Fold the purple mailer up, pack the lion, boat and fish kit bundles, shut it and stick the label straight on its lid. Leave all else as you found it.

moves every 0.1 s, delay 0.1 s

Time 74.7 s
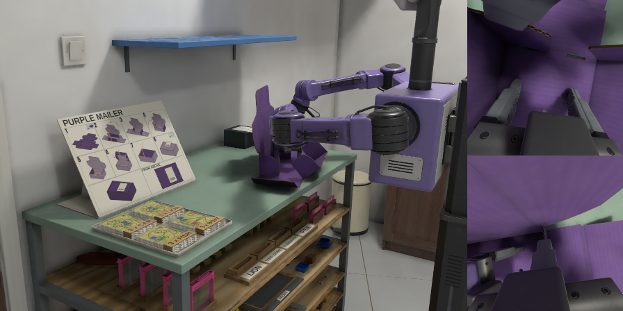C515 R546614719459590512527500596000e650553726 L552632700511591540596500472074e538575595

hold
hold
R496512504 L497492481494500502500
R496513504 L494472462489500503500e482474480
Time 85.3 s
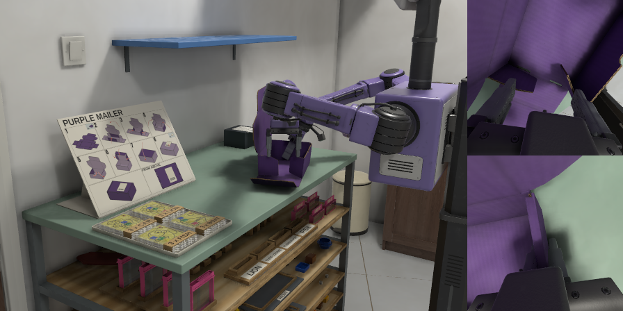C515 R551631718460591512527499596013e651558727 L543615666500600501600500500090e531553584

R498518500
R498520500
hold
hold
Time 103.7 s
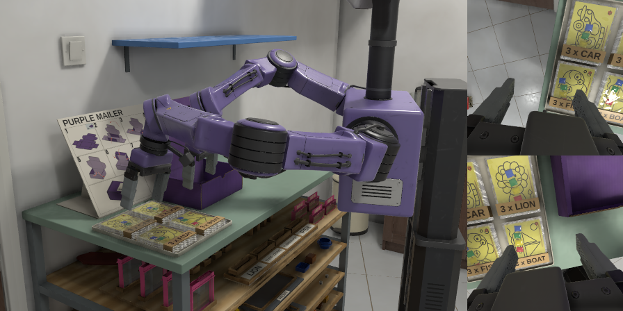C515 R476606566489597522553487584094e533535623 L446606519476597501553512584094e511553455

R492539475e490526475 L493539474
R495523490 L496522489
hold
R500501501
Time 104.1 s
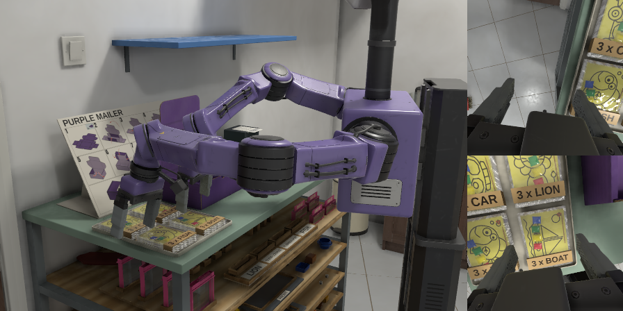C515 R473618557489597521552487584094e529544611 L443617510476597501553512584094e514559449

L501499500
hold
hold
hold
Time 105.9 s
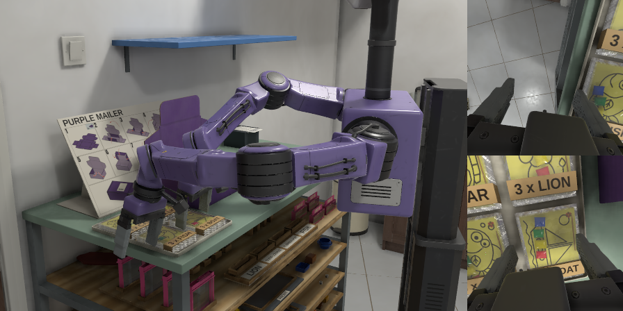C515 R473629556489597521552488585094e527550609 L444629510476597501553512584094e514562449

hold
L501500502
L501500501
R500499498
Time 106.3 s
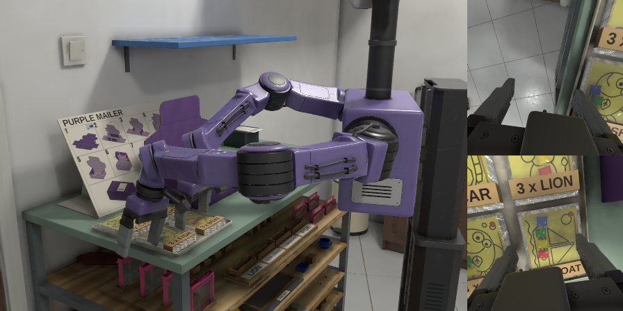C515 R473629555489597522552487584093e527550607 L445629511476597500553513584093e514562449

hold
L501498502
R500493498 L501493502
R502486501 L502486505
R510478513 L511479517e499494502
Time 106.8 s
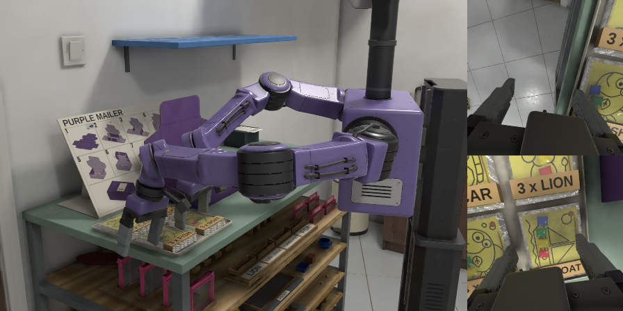C515 R473628555489597522552487584093e527550607 L445628511475597500553513584093e514561449

R520475528e507473537 L521476531e494492507
R530481541e510471551 L531481545e491491513
R535490548499500500500e514474555 L536489552e487491518
R536499549e515480554 L537500553500501499500e486493522
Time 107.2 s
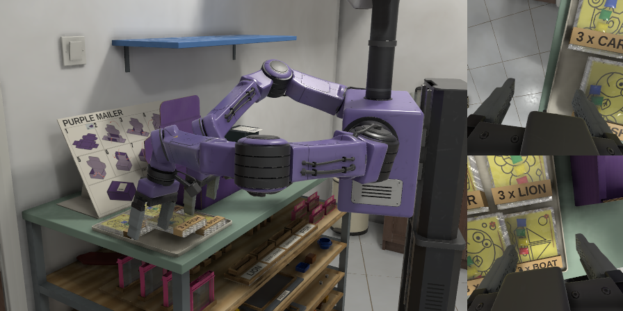C515 R479621565488597522552488584093e529542617 L452621521475597500553513584093e513559451

R534505545e516486548 L534506549e485495524
R523508530e510495532 L524510533
R512510515 L514510518
R504507504 L506507506
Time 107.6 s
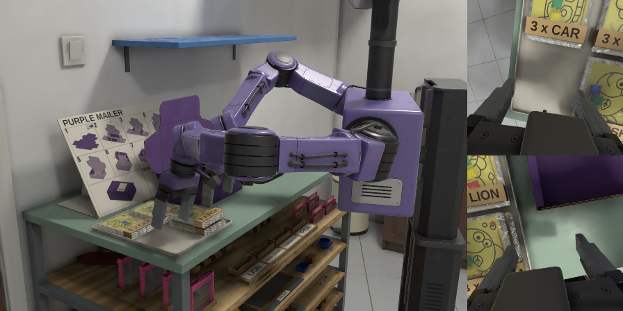C515 R489623579488597521553488584093e534537634 L461623535476597499553514584093e508557458

R501504499 L502504502
R500501499500500500500 L501501502
hold
R500499499
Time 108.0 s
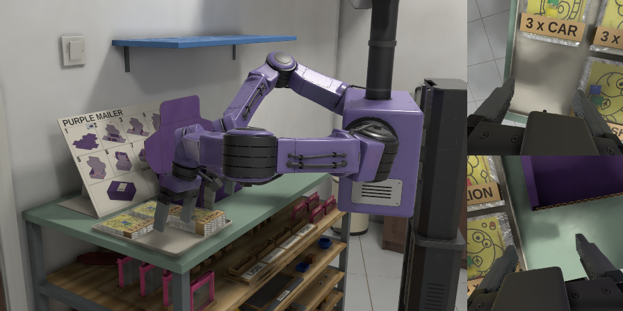C515 R490625580489597522553487584093e534537635 L462624535476597500553513584093e507557459

hold
hold
R502499502 L499500498
R504495506 L497496496
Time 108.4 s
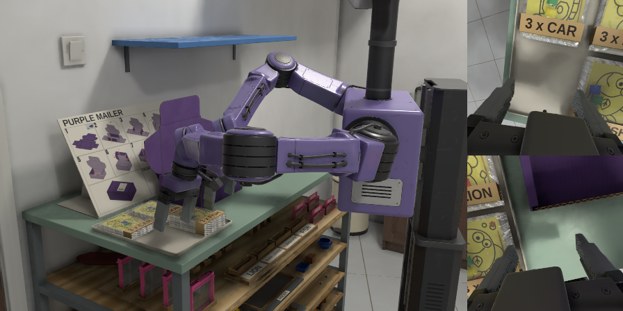C515 R490625580489597522553487584093e534537634 L462624535476597500553513584093e507557459

R502476508 L494477496
R495459510e513483511 L489459500e502486501
R478460518e509491511 L474460513e493487518
R461476526e501505509 L459475525e484494535
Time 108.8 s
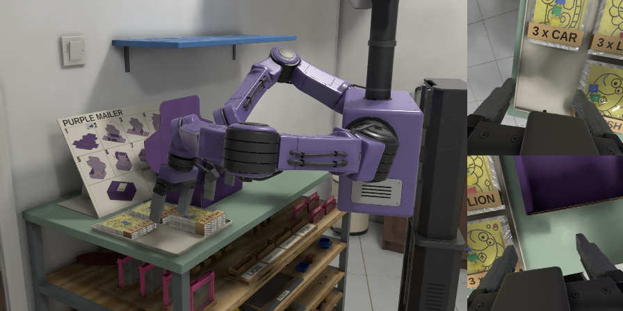C515 R490616582488597521553488584094e537534637 L459616535476597501553513584094e508555459

R447491534e494515506 L447491534500500500500e478500549
R442500537e491520503 L442500538e479505556
R445510536500501500500e489525500 L445511537e482512558
R453518532e488528497 L452519532e485517554
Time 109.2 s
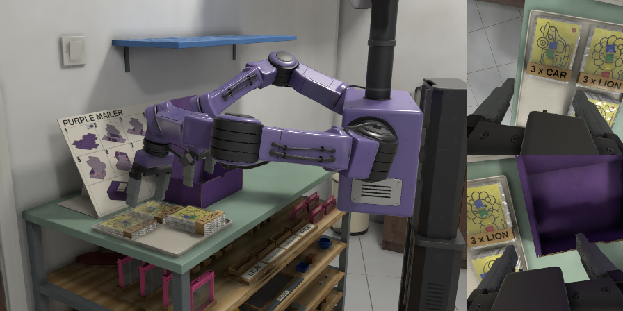C515 R472612593489597521553488584094e536537640 L442612546477597500554512584094e502554473

R468518521 L468518521
R483511511 L483511510
hold
hold
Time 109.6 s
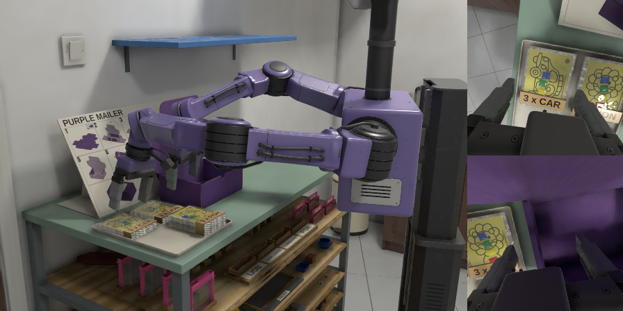C515 R462617600489597521553488584094e533544638 L431618553477597501554512584094e498559488

hold
L500500501
hold
L500500501
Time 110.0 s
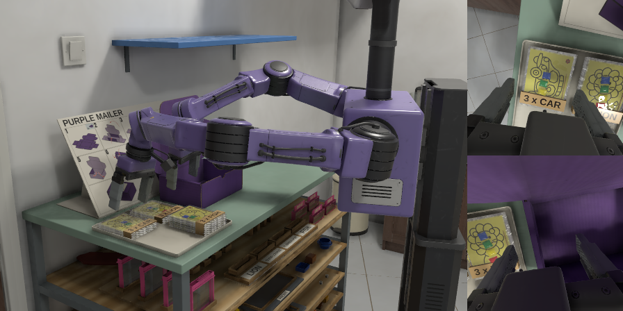C515 R462617600489597521553488584094e533545638 L431617553476597501553513584094e498559488

R501500499
hold
hold
hold
R499522498 L500522501
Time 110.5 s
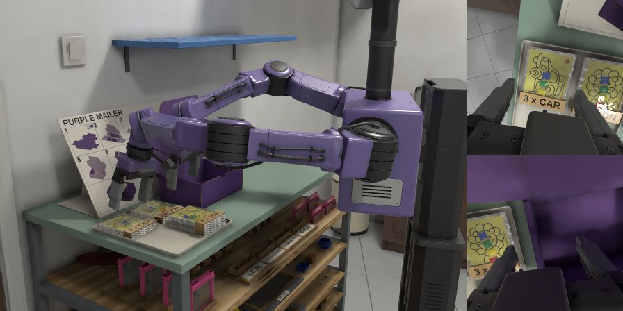C515 R462617600489597521553488584094e533545638 L431617553476597501553513584094e498559488

R498540497 L501540502
R497540496e492521494 L502540502
R496522495 L502522503
R497506495 L503506504
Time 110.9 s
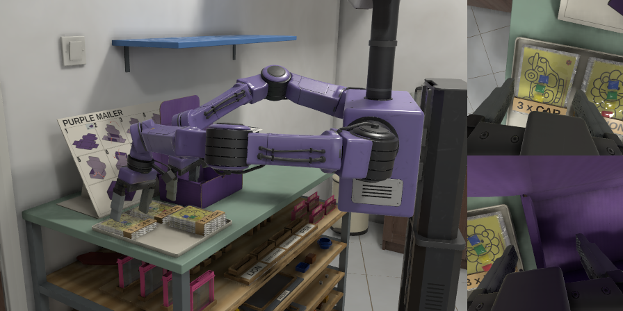C515 R461627599489597521553488584094e531549637 L432627553476597501553513584094e498562489

R499500495 L505500506e500505501
Le500504501
hold
hold
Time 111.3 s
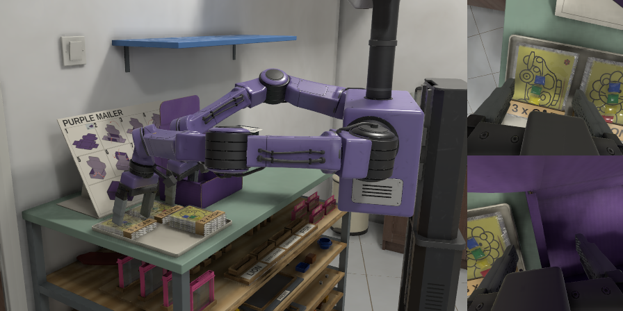C515 R461629598489597522554488584093e530551635 L432629554476597500553513584093e498564489

R499499497 L501499502
hold
hold
R500499498
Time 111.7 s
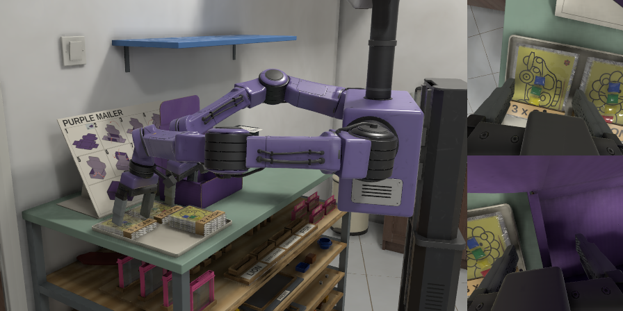C515 R460629598489597522554487584092e530551635 L432629554476597500553513584093e498564489

R500495499 L502496503
R500489499 L502489503
R501476497 L503476502
R504461495e507480503 L506461500
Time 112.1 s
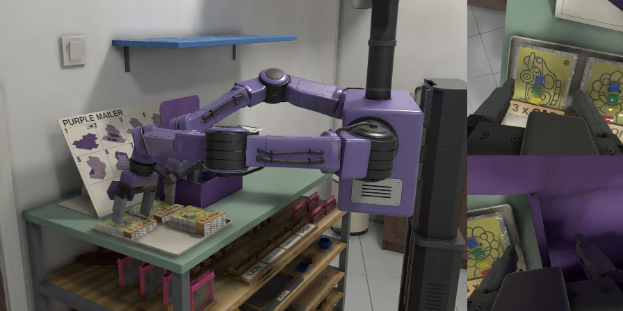C515 R461627598489597522553487584093e530550635 L432627554475597500553513584093e498563489

R512455490e509475504 L514455494
R524459483e511474505 L526460487
R535472475e511475504 L537472479
R544485470e511477503 L545485473
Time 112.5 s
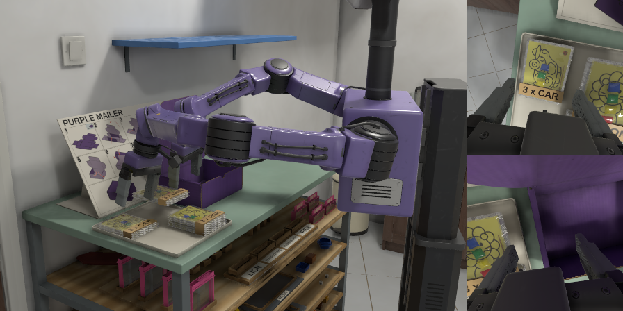C515 R465614595489597522554488584092e533542636 L437614551475597500553514584093e499556484

R548494466e509479500 L550494469
R550499466499499500500e508481497 L552499469
R545506469e505487495 L548507472
R537519475e500497494 L540519478
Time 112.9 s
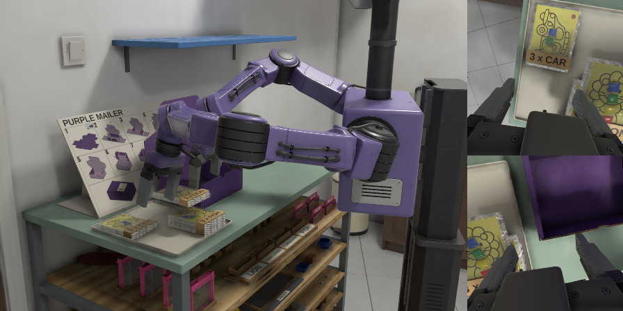C515 R481612585488597522553487584092e536535637 L453611541474597500553514584093e504552468

R525526482e496504494 L528526486
R513524490e495507496 L515524493
R505515495e496506498 L506516498
R502507498 L503508501
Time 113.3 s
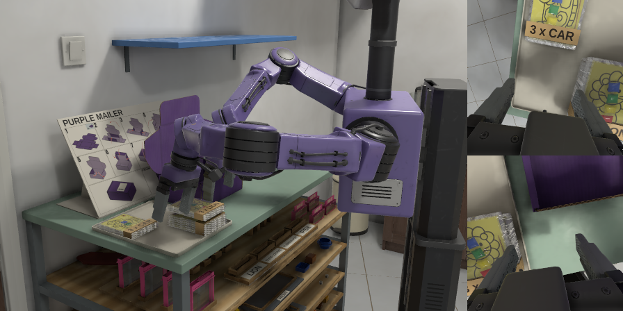C515 R490619579489597522553487584092e536535635 L461619535475597500553513584093e508555459

R501502498 L503503501
R500500498 L502500501
hold
hold
hold
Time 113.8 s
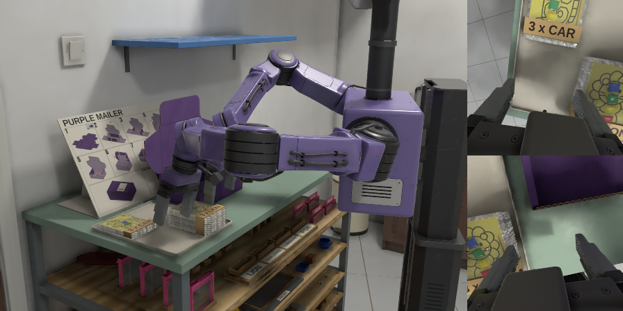C515 R490620579489597522553487584093e535536635 L462620535475597500553513584093e508556459

R502499502 L499499498
R503500504499499500473 L498500496501500499473
R501502502493500500500 L499502500503500494500
R497505496487500500460 L503505505505500488460
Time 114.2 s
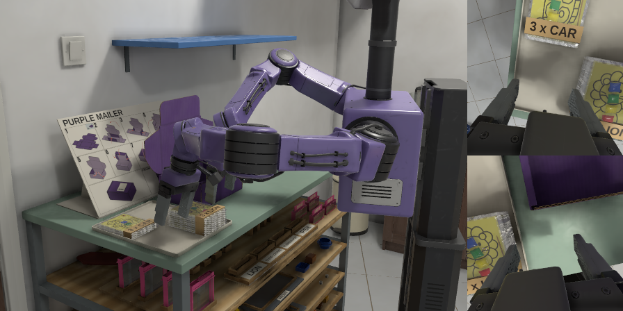C515 R491620580489597521553488584071e536535635 L461620534476597501553512584066e508556458

R493508490481500499472 L507508512507500483472
R490511486479500500464e500527527 L510510516509500480470e494512509
R488513483478500500500 L511513518509500480500
R488517483479499500500 L511516518509501481500
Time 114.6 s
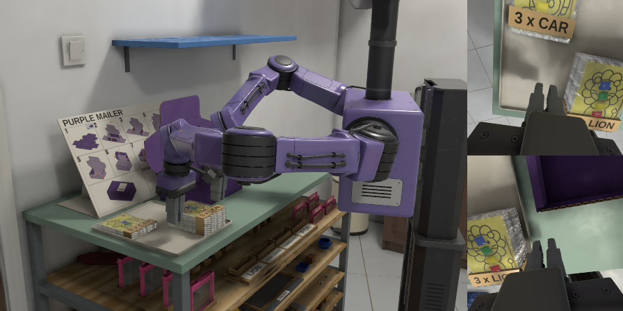C515 R488623577489599500553506585010e536540643 L464623538496599509554495584009e507557460

R491520486485499500500 L509521514506501487500
R495522491 L506522508
R497516494 L504517505
R498509495 L503509504
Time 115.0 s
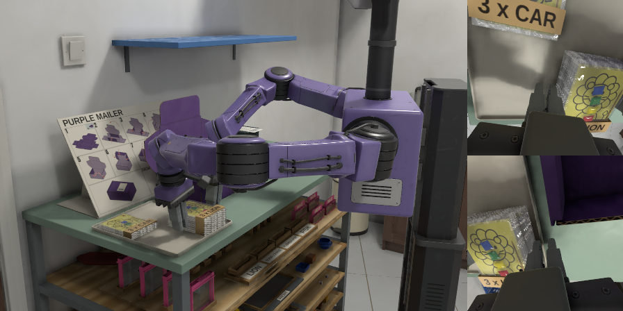C515 R485630572490598484552519583010e535550648 L466630543510598515553482583009e504562464

R497502495 L503503505
R497501495 L503500505
L503499504
hold
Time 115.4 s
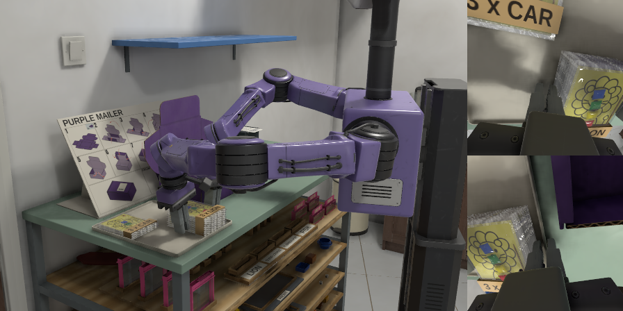C515 R484631571490598484552519583009e534551646 L467632544510598515553482583008e504563465

R499500498
Re499504500
hold
hold
hold
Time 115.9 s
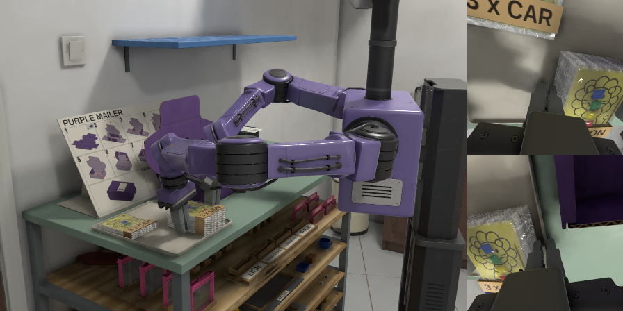C515 R484631570490598484552519583009e534551646 L467631544510598515553482583008e504563465

R500493498 L502493502
R500485498 L502484502
R500470498 L502470502e502489498
R500458500 L502458504e502486499
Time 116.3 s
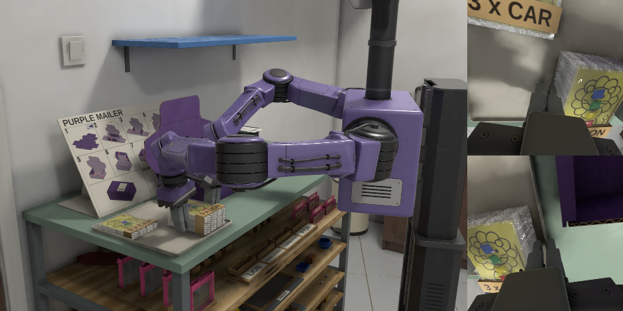C515 R484630570490598484552519583009e534550646 L467630544510598515553482583008e504562465

R500454509 L502454513e499484507
R500457521 L502458525
R500469535e519492527 L502470539
R500480546e522498532 L502480550
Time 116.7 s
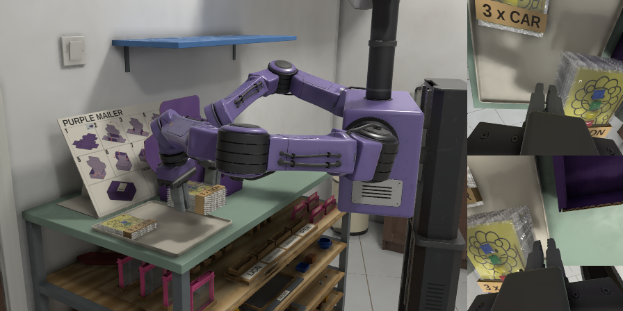C515 R484616573489598485552519583009e538544649 L467616547509598515553482583008e504556466

R500489553e525504536 L503489557
R500495557e527506536 L503495560
R500497557e528508534 L504497561
R500498557e528508531 L504498561
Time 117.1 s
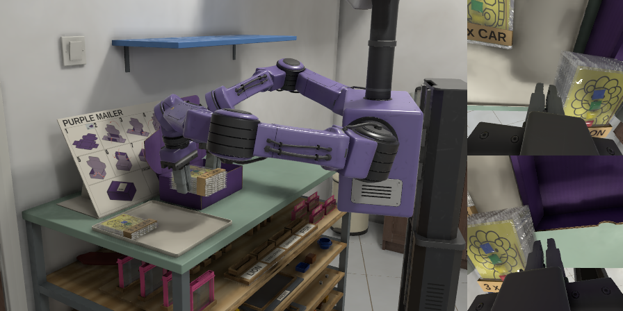C515 R484611590489598484552519583009e546544660 L467611564510598514553483583008e500553481

R500498558e528509528 L504498562
R500498558e528509526 L503498562
R500499558e527510523 L503499562
R498501557e525510520 L501501561
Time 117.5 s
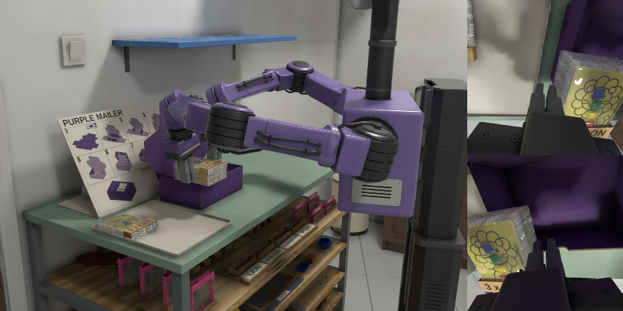C515 R484610610490598484552519583009e556547671 L468610584510598514553483583008e499553501

R495504555e519511515 L498505559
R493507550e514511511 L496507554
R494507534 L497507538
R496504517 L499504521
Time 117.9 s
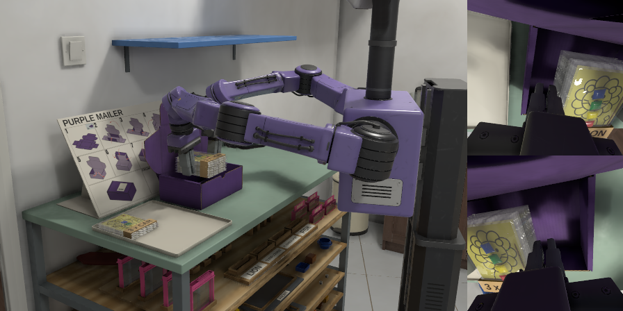C515 R483611629490598484552519583009e563550677 L466612603510598514553483583008e504557523

R498500503
hold
hold
hold
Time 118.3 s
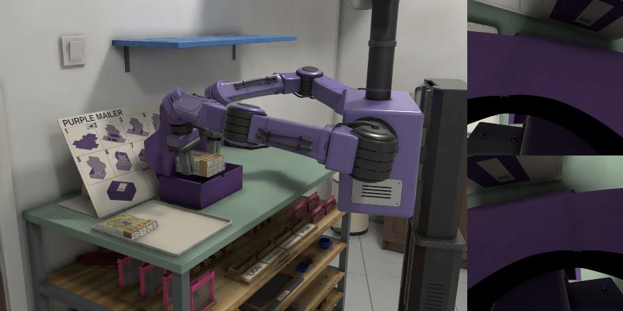C515 R482613634490598484552519583009e564552677 L466613608510598515553482583008e506559530

R499512498 L502512503
R499525498 L502526502
R497542499 L500543503
R495550500e491521499 L498550504
